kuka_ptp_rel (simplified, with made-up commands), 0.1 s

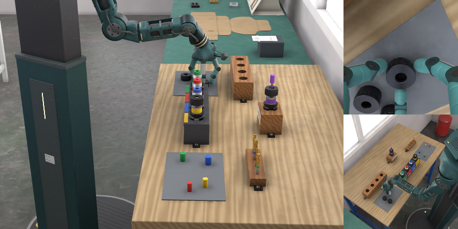R joints 58 12 86 16 -61 154, 334 -352 23, -1 0 -100, -82 57 0, 45, tips 0 -31 152, 26 15 153, -27 15 153. Torso joints 796. Base. Camera -1470 -1361 849, 76 49 -42, 54 -84 -1

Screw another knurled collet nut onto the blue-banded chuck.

PTP_REL {A1 -0.02, A2 0.01, A3 -0.14, A4 0.00, A5 0.13, A6 -0.02}
GRIP(25.4)
SET_thumb({thumb_x 0.0, thumb_y 2.2, thumb_z -1.0})
SET_index({index_x -3.0, index_y -1.9, index_z -1.5})
SET_middle({middle_x 3.4, middle_y -1.3, middle_z -1.5})
